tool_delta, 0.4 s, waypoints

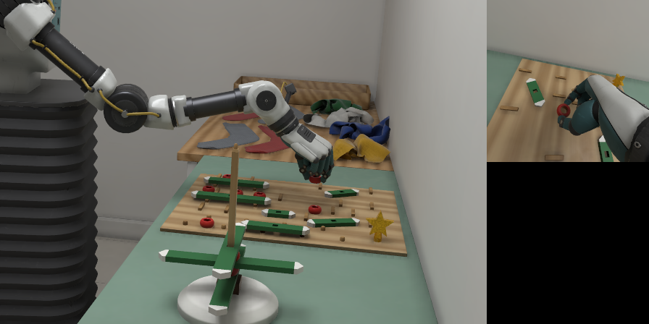R 189 440 1485, 15 94 31, 90 0 -43, 13, tips 15 26 124, 15 63 125, 7 44 63, -10 41 57, -22 41 51. Base. Camera 513, 1 27 96, 100 -5 0

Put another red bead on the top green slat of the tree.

R446503426493500518487t502517495i502484495m500500499r500502499l500501500 B500500500
